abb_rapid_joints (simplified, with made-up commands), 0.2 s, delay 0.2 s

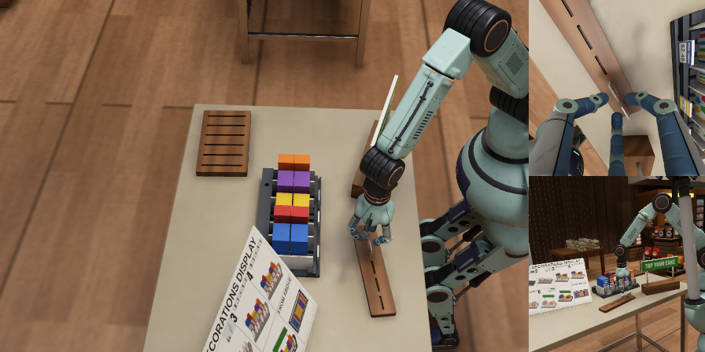R joints -41 27 109 -9 39 95, 340 308 76, 1 -1 -100, 68 -74 1, 28, tips 0 -22 147, 19 11 146, -19 11 146. Torso joints 281. Base. Camera 494 1274 1389, 7 -65 -75, -100 -8 -2
MoveAbsJ [-41.2,26.6,109.1,-8.8,39.0,95.1], v10, fine, tool0;
g_MoveTo 28.3;
Set_thumb [0.0,-22.4,146.6];
Set_index [19.2,11.0,146.4];
Set_middle [-19.0,11.0,146.3];
Set_torso [281.4];
Set_base [0.0,0.0,0.0];

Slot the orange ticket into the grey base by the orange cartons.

MoveAbsJ [-41.9,26.9,109.1,-7.8,39.0,98.4], v20, fine, tool0;
g_MoveTo 28.1;
Set_thumb [0.0,-22.5,146.5];
Set_index [18.8,10.6,146.4];
Set_middle [-18.6,10.6,146.3];
Set_base [-0.1,-0.1,0.0];
